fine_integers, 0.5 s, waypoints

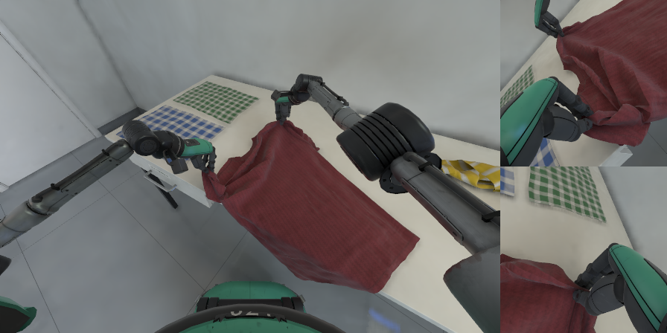R 751 -128 863, 0 -1 -100, 93 37 0, 0, tips 14 32 124, 21 46 124, 3 48 126, -12 47 122, -28 49 109. L 472 133 875, 4 -4 -100, -71 70 -5, 0, tips 14 -40 124, 23 -52 126, 6 -52 126, -12 -46 122, -27 -48 109. Base. Head 0 43. Camera 136 0 1291, 64 0 -77, 0 -100 0
75089,-12832,86322,17547,25994,-95,26,1442,3186,12387,2071,4636,12430,333,4789,12597,-1227,4732,12194,-2793,4947,10921,47222,13343,87455,-12016,28819,-743,0,1388,-4038,12424,2280,-5182,12617,551,-5220,12633,-1244,-4647,12181,-2715,-4843,10906,0,0,0,-6,7520

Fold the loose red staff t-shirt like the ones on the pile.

75062,-12850,86358,17546,26001,-91,0,1936,6694,10788,1862,2851,11535,521,3739,12019,-1225,4751,12186,-2783,5021,10919,47205,13317,87472,-12010,28824,-726,0,1932,-7593,10553,1891,-2993,11574,505,-3974,11952,-1244,-4641,12181,-2708,-4840,10906,5076,-1555,1,-6,7524
